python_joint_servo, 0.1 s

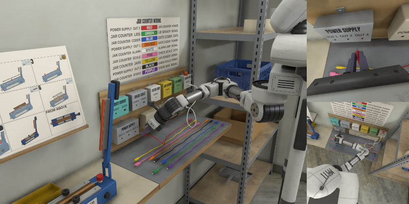R joints 52 91 -95 125 -134 73 79, 778 79 100, 69 4 -73, 5 -100 -1, 11. Torso joints 627. Base. Camera 174 1096 654, 45 -83 -32, -88 -47 -1
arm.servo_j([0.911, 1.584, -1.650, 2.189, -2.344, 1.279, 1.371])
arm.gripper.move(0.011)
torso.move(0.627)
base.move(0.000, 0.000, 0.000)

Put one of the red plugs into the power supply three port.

arm.servo_j([0.866, 1.579, -1.651, 2.145, -2.367, 1.379, 1.473])
arm.gripper.move(0.000)
